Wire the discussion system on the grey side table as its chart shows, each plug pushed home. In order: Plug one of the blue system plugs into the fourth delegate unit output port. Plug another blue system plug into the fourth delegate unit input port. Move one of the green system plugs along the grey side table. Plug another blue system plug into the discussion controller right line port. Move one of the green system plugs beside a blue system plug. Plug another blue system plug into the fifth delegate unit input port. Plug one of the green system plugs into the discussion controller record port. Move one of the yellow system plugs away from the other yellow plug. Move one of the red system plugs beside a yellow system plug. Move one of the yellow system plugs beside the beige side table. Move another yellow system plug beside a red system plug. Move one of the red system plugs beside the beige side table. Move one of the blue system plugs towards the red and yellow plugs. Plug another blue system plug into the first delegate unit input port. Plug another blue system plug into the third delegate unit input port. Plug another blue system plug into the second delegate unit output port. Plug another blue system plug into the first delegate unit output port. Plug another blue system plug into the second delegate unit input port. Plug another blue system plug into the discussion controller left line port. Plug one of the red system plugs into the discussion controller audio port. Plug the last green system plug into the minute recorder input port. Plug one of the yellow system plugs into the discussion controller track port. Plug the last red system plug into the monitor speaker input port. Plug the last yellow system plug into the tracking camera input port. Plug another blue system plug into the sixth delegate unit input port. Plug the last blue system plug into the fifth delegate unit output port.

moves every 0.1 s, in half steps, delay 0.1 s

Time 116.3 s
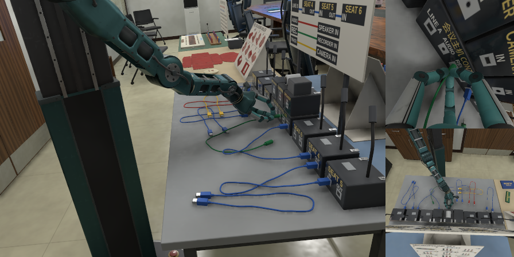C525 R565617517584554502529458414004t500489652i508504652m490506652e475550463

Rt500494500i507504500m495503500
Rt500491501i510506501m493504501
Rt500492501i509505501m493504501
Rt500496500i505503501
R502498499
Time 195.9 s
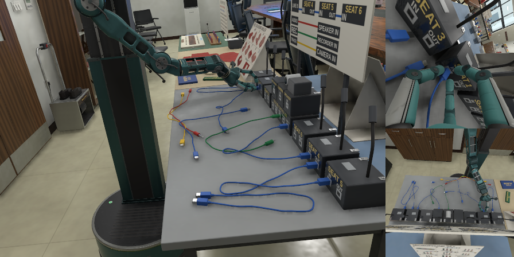C525 R564613606589546504527455415027t500478652i518510652m480511653e457566565

R464444535500510504500
R464448561501514506500
R468452577501518506500
R471454583501520506500
R475458578501518506500
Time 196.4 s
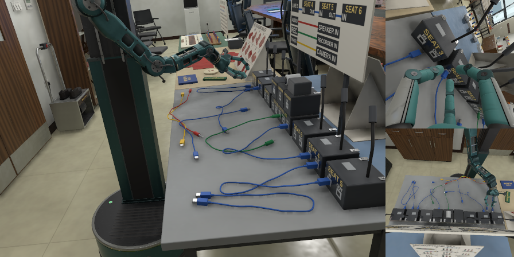C525 R555599618587549496520456412029t500477652i520512652m480511653e451568572

R480466569501516506500
R484474556501514506500
R489484535500508504500
R495494516501502502500
hold
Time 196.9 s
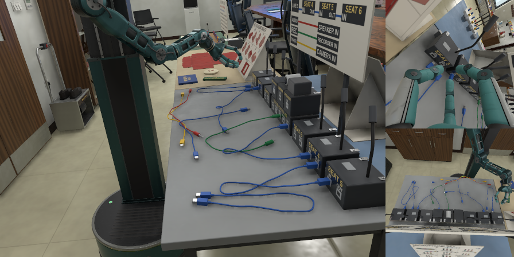C525 R550591634583554484510458410029t500477652i520512652m480511653e454560585

hold
hold
R502510483500502500500
R507520465500504500500
R511530452500506500500
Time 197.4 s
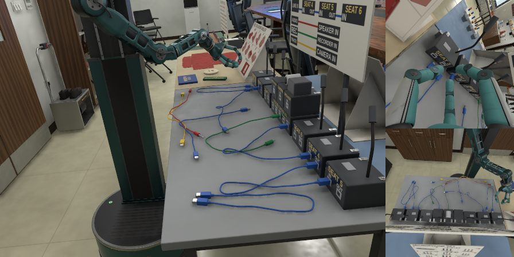C525 R550591634582554484510458410029t500477652i520512652m480511653e453560585

R512534444500506500500
R512536440500506500500
R509534443500506500500
R509528452500506500500
R507520465500506500500
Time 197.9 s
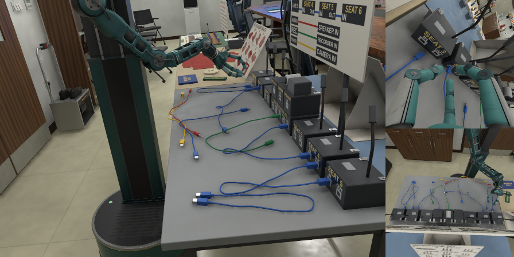C525 R553600619581554479505458409029t500477652i520512652m480511653e452565577

R503514480
hold
hold
hold
R500498500 B496500504
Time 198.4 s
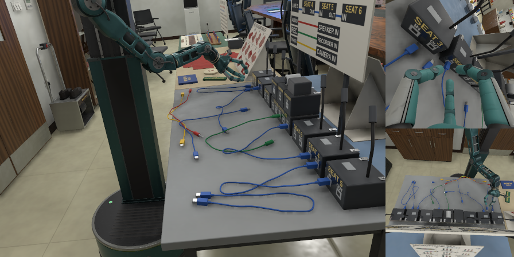C525 R554603614581554477503458409029t500477652i520512652m480511653e452567575

B483500517
B469499532
R499502512 B460499541
B461499538
R497500504500500500500 B472499528
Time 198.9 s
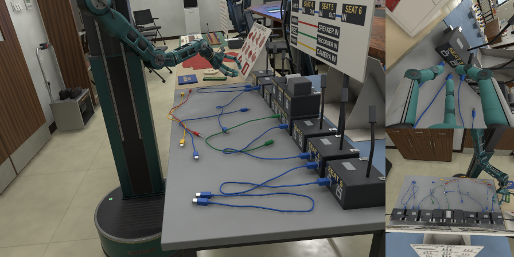C525 R548603642583554485511458410029t500477652i520512652m480511653e451566590

B488500512
R502496483
hold
hold
R497502508
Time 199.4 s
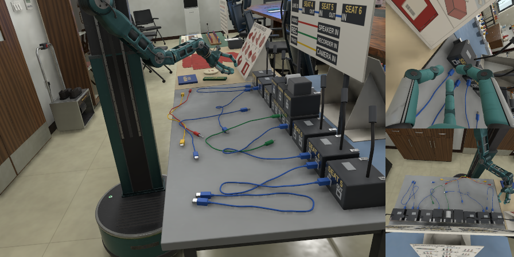C525 R545603650583555488515459410029t500477652i520512652m480511653e449566600

hold
hold
hold
hold
hold
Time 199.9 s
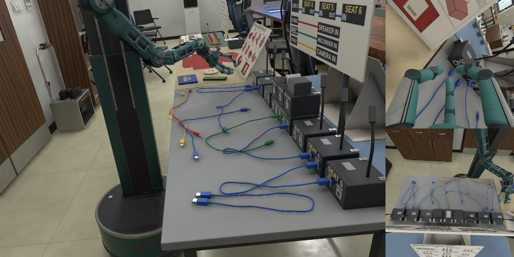C525 R545603651583555488515459410029t500477652i520512652m480511653e449567600

R503512485500502500500
R510522463500504500500
R514530450500506500500
R514532445500506500500
R513530451
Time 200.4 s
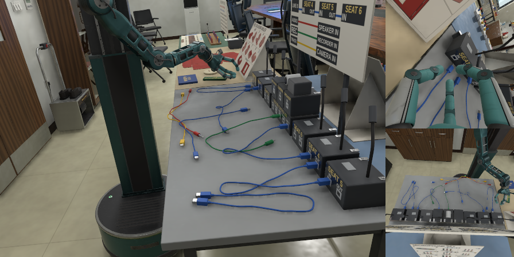C525 R547608643582555485512458410029t500477652i520512652m480511653e449568596

R511522460499504498500
R505514479
hold
hold
hold
R514500497
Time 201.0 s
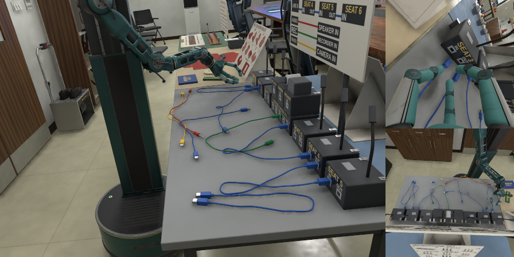C525 R549613636582554483509458410029t500477652i520512652m480511653e449570593

R529502494
R538506491
R538510491499502503500
R534516491
R527522495
